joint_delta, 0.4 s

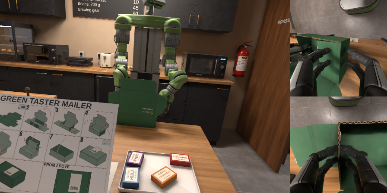R joints -10 5 58 30 37 -113 -42, 561 -109 814, 1 1 -100, 1 100 1, 0, tips 18 -7 145, 18 7 146, -18 7 146, -18 -7 146. L joints 5 -6 64 38 71 -122 -49, 532 119 855, 0 -49 -87, 0 87 -49, 45, tips 19 30 147, 18 -31 147, -18 -30 147, -18 30 147. Torso joints 711. Base. Camera 1579 86 1243, -96 -4 -28, -6 100 8

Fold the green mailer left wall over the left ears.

R500495510499506490506500t500507497i500489495m500489496r500513495 L499499501501499499501498t500500500i500502499m500500500r500500500 B500500500
